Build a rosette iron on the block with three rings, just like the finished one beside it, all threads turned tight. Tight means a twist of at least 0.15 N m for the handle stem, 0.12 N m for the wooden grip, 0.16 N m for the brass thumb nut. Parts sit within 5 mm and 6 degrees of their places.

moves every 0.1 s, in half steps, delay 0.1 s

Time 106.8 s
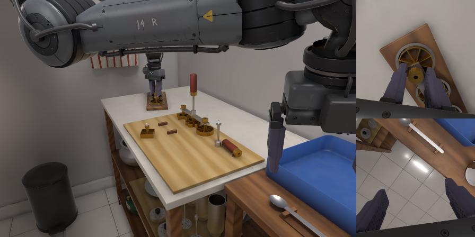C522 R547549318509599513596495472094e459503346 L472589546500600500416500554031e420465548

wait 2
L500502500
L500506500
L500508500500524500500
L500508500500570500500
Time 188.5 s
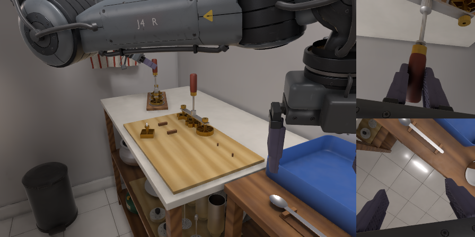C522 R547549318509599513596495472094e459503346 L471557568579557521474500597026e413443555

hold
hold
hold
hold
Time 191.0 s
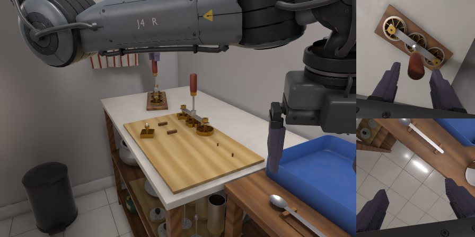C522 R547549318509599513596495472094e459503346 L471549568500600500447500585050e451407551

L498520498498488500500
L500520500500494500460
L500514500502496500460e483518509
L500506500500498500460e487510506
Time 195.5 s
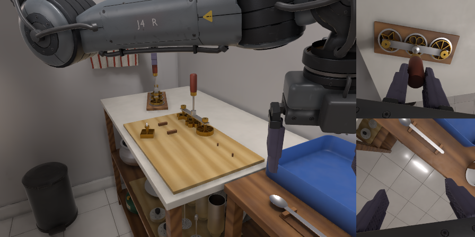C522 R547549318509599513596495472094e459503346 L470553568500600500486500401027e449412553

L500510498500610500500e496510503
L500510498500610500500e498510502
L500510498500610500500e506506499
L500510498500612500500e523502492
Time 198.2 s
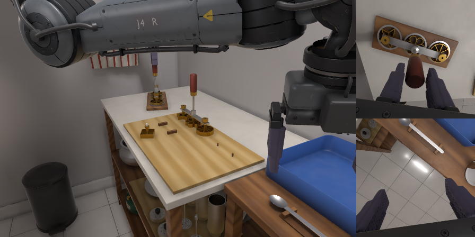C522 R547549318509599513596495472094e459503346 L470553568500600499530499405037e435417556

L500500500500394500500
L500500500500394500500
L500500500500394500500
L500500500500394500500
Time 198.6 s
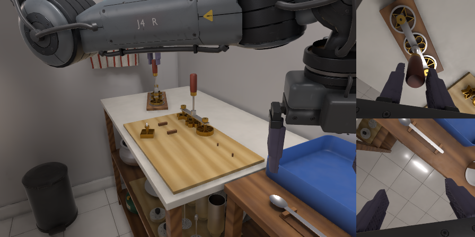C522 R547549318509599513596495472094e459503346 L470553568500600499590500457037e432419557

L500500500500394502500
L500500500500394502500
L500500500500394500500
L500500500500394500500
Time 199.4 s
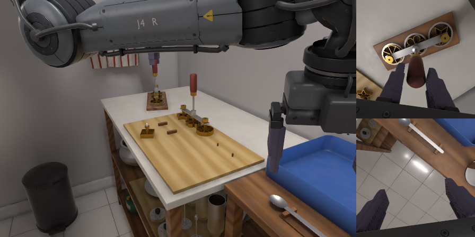C522 R547549318509599513596495472094e459503346 L470553568500600500528500596037e429421557

L500502500500394500500
L500500500500392500500
L500498500500400500463
L500500500498440500500
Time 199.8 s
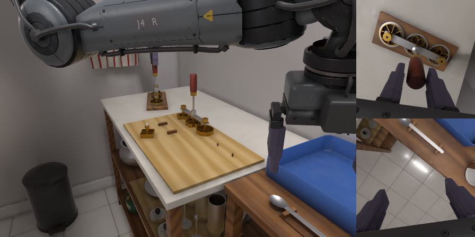C522 R547549318509599513596495472094e459503346 L471553568500600500450500586037e428422558

L500500500498480500500
hold
hold
hold
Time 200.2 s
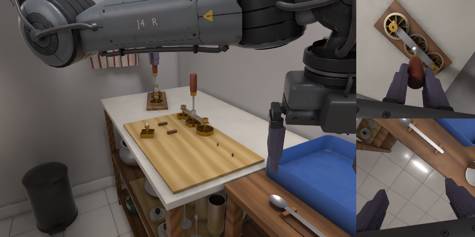C522 R547549318509599513596495472094e459503346 L470553568500600500435500576026e428422558

L502500500
L502504500
L500506500500508500500
L500508500502546500500
L500508500502588500500
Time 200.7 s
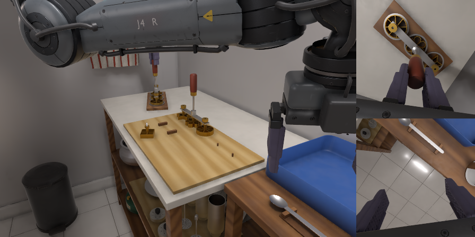C522 R547549318509599513596495472094e459503346 L470553568500600500447500585026e428422558

L500508500500606500500
L500508500500610498500
L500508498500610498500
L502508498500610500500
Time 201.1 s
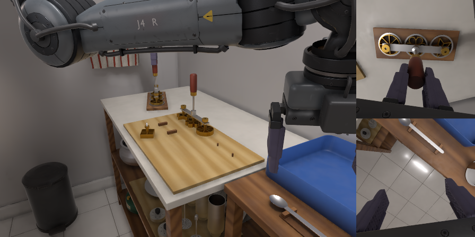C522 R547549318509599513596495472094e459503346 L470553568500600500526500597026e429422558

L502508498500610498500e508496501
Re500500500 L500508498500610498500
L500508498500610498500
L500506498500612498500
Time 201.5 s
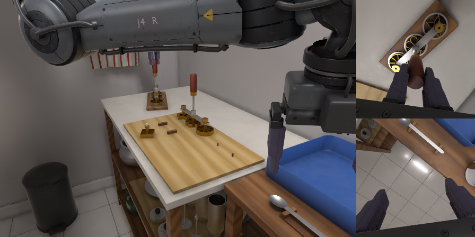C522 R547549318509599513596495472094e459502346 L470553568500600500584500555026e430421557

L502506498500612500500
L500506498500610500500
L500506498500610498500
L500506498500610498500
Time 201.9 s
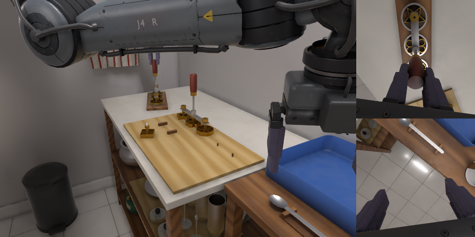C522 R547549318509599513596495472094e459503346 L471553568500600500597500475026e432420557

L500506498500610500500
L500506498500610500500
L500506498498612500500
L498506498500612500500
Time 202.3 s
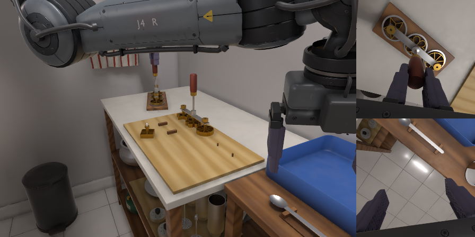C522 R547549318509599513596495472094e459503346 L471553568500600500536500407026e434418557

L498506498500610500500
L498506498498610500500
L498506498500610500500
L498506498500610500500
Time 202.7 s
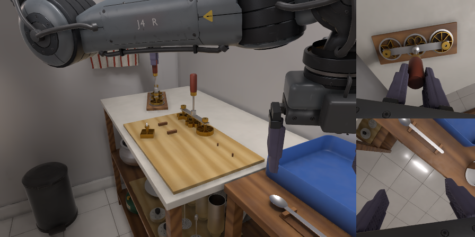C522 R547549318509599513596495472094e459503346 L471553568500600500465500406026e437417556

L498506500500610500500
L498506500500610500500
L500506500500610500500
L500506500500604500500
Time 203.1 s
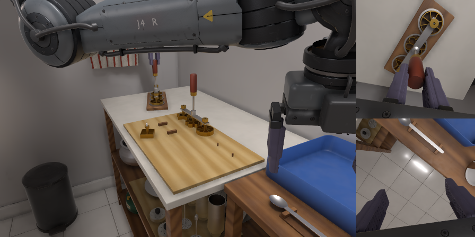C522 R547549318509599513596495472094e459503346 L471553568500600500407500463026e444414554

L500506498500564500500
L500506498500522500500
hold
L500506500500502500500
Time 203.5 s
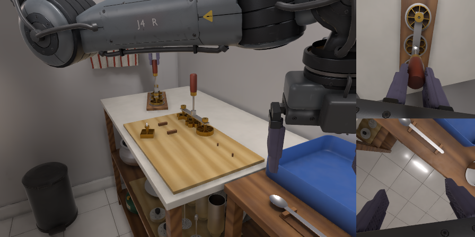C522 R547549318509599513596495472094e459503346 L471553568500600500400500501026e450412552

hold
L498506500500500500511
hold
hold
hold
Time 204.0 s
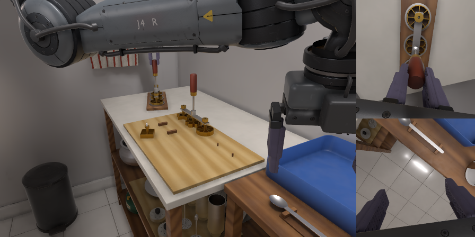C522 R547549318509599513596495472094e459503346 L471553568500600500400500501026e450412552

hold
L500500500
L500500500500494500500
L500500500500454500500
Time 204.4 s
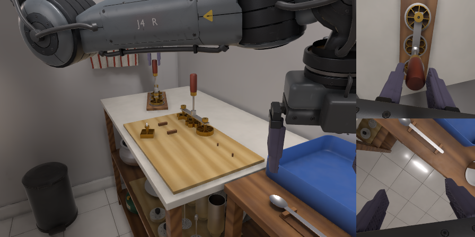C522 R547549318509599513596495472094e459503346 L471554568500600500400500501037e450413553

L500500500500412500500
L500498500500394500500
L500496500500392500500
L500498500500392500500
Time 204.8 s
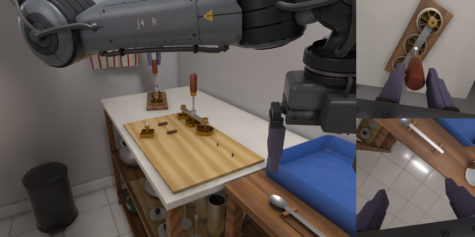C522 R547549318509599513596495472094e459503346 L470554568500600500415500448037e442415555

L500498500500392500500
L500498500500392502500
L500498500500392502500
L500500500500392500500
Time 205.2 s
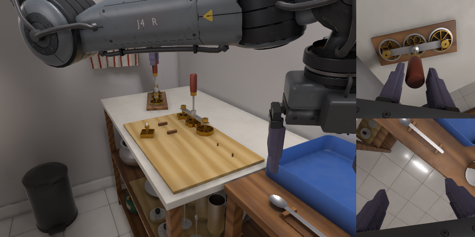C522 R547549318509599513596495472094e459503346 L471553568500600500481500402037e436417557

L500500500500390500500
L498500500500390500500
L500500500500392500500
L500500500500392502500
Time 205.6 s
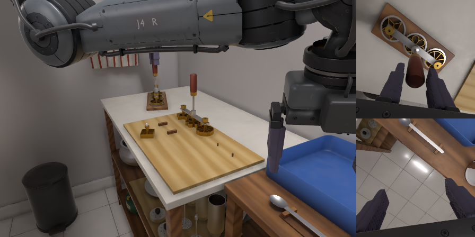C522 R547549318509599513596495472094e459503346 L470553568500600500560499420037e432419557

L500500500500392502500
L500500500500392500500
L500500500500392500500
L500500500500390500500
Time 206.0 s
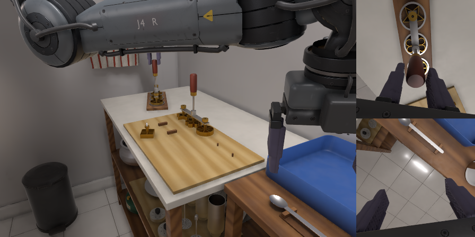C522 R547549318509599513596495472094e459503346 L470553568500600500600500490037e430420557

L500500500500390500500
L500500500500392500500
L500500500500392502500
L500500500500392502500
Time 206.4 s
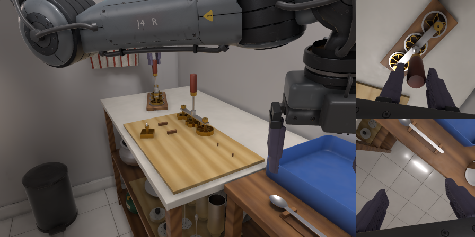C522 R547549318509599513596495472094e459503346 L471553568500600500574500568037e429421557

L500500500500392500500
L500500500500390500500
L500500500500390500500
L500500500500392500500
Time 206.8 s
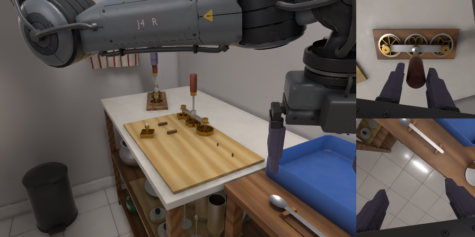C522 R547549318509599513596495472094e459503346 L471553568500600500489500599037e428422558

L498500500500400500463
L500500500500438500500
L500500500500478500500
hold
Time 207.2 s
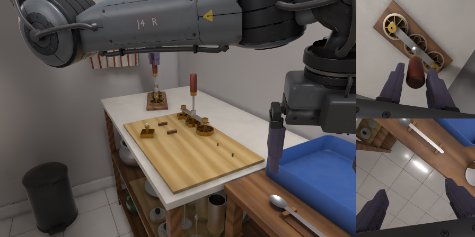C522 R547549318509599513596495472094e459503346 L470553568500600500437500577037e428422558

hold
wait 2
L500504500
L500506500500508500500
L500508500500546500500
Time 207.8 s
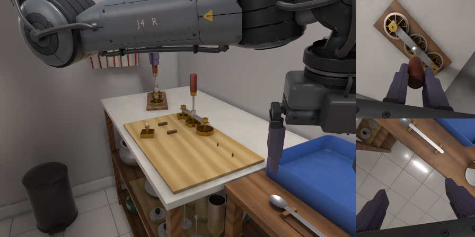C522 R547549318509599513596495472094e459503346 L470553568500600500435500576026e428422558

L500508500500588500500
L500508500500606500500
L500508498500610500500
L500508498500610498500
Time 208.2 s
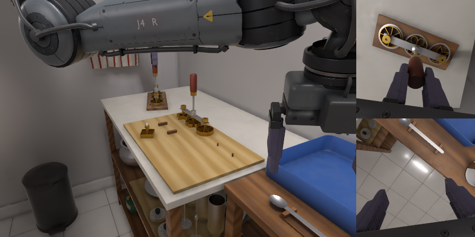C522 R547549318509599513596495472094e459503346 L470553568500600500484500599026e428422558

L500508498500610498500
L502508498500610500500
L502506498500612500500
L500506498500612498500
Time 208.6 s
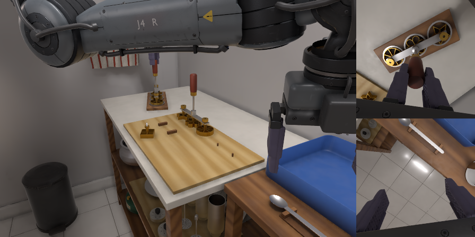C522 R547549318509599513596495472094e459503346 L471553568500600500570500571026e429422558

L500506498500610498500
L499506496500610500500e506500499
Re500500500 L499506496500610500500
L499506496500610500500
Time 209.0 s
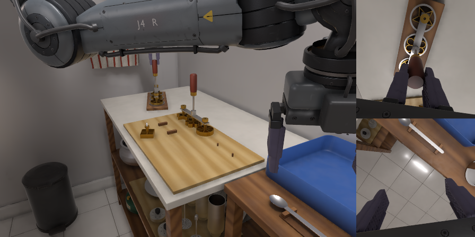C522 R547549318509599513596495472094e459503346 L471553568500600500600500495026e430421557

L500506498500612500500e510500500
Re500500500 L499506496500610500500
L497506496500610500500
L498506498500610500500
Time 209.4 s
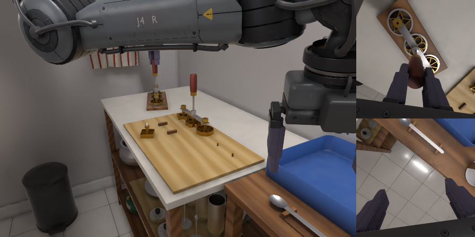C522 R547549318509599513596495472094e459502346 L471553568500600500571500430026e432420557

L498506498500610500500
L498506498500610500500
L498506498500610500500e500504500
L498506498500608500500
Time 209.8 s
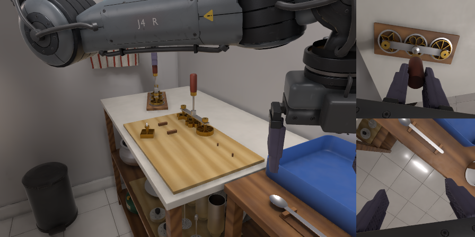C522 R547549318509599513596495472094e459503346 L471553568500600500495500400026e434418557

L498506498500608500500
L498506498500610500500e522494497
L498506498500610500500
L498506500500610500500
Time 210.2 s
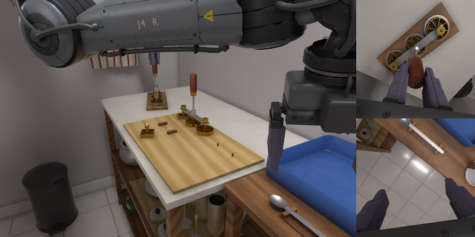C522 R547549318509599513596495472094e459502346 L471553568500600500416500445026e438416556

L498506500500602500500
L498506500500562500500
L500506500500522500500
hold
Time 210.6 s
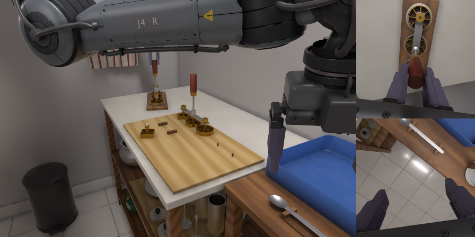C522 R547549318509599513596495472094e459502346 L471553568500600500400500499026e442414555

hold
L500506500500500500511
hold
hold
hold
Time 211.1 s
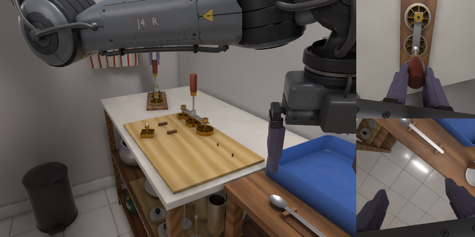C522 R547549318509599513596495472094e459502346 L471553568500600500400500502026e442414555

L498502500500492500500
L500498500500454500500
L500498500500416500500
L500498500500400500500
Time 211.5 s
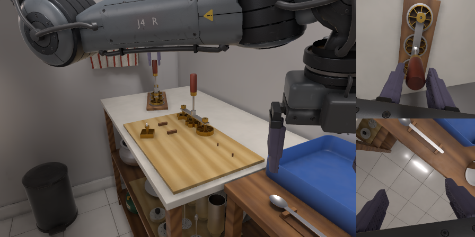C522 R547549318509599513596495472094e459502346 L471554568500600500401500486037e441416555

L500498500500398500500
L500498500500396500500
L500498500500396500500
L500498500500398500500
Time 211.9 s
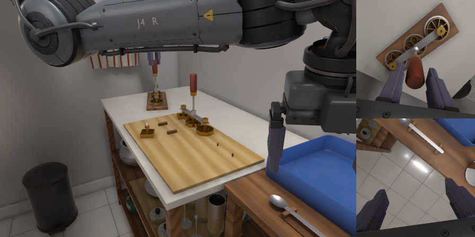C522 R547549318509599513596495472094e459502346 L471554568500600500439500421037e435418557

L500498500500398500500
L500498500500396502500
L500500500500396502500
L500500500500396500500
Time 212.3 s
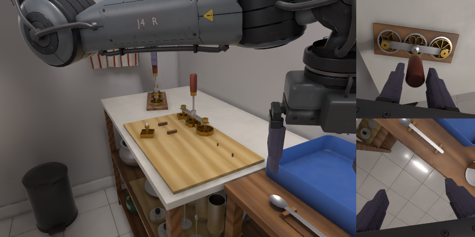C522 R547549318509599513596495472094e459502346 L471553568500600500524500403037e432420557

L498500500500396500500
L500500500500398500500
L500500500500398500500
L500500500500396500500
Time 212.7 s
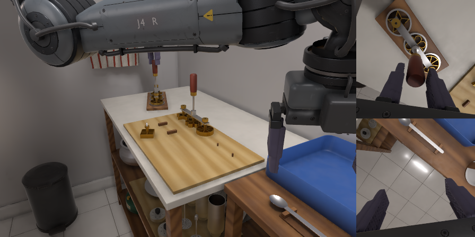C522 R547549318509599513596495472094e459502346 L471553568500600500580500440037e431420557

L500500500500396500500
L500500500500396500500
L500500500500396500500
L500500500500396500500
